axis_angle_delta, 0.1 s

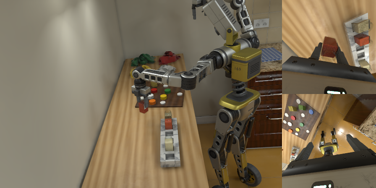R 391 -101 518, 0 0 -100, 0 -100 0, 110. L 203 636 167, 0 0 -100, -98 -20 0, 43. Base. Camera -1010 1456 974, 74 -50 -45, -61 -79 -13

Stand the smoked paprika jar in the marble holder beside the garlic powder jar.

right position: 0.0 -0.1 0.0; rotation: 0.88 -0.46 -0.12 0.1
left position: 0.0 -0.1 0.1; rotation: 0.53 0.84 -0.13 0.1; gripper: 3.3
base: 0.0 0.0 2.7
